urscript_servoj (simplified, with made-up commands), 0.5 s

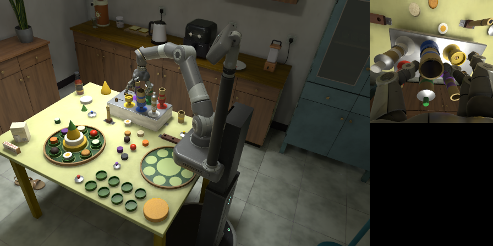R joints 37 43 21 75 -35 73 -45, 674 -271 1105, 6 0 -100, 98 16 6, 54, tips 0 -41 176, 30 95 176, 0 37 178, -30 96 176. Torso joints 871. Base. Camera -352 1101 2133, 35 -72 -60, -87 -49 8
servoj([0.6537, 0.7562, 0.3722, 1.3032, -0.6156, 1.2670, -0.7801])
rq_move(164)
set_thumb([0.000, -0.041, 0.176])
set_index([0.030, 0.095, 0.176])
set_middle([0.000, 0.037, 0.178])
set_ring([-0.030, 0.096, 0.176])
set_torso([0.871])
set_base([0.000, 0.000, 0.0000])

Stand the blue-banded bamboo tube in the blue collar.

servoj([0.6530, 0.7695, 0.3688, 1.3170, -0.6099, 1.2334, -0.7655])
rq_move(189)
set_thumb([0.000, -0.031, 0.174])
set_index([0.030, 0.095, 0.177])
set_middle([0.000, 0.024, 0.175])
set_ring([-0.030, 0.095, 0.176])
set_base([0.000, 0.000, -0.0002])
